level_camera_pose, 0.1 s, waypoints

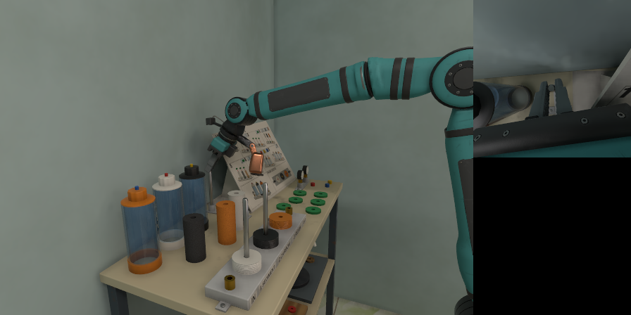R -100 263 983, -51 84 18, 34 0 94, 11. Camera 421, -1 23 97, 100 3 0
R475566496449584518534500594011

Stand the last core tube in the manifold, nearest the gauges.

R475561496449584518533500594000
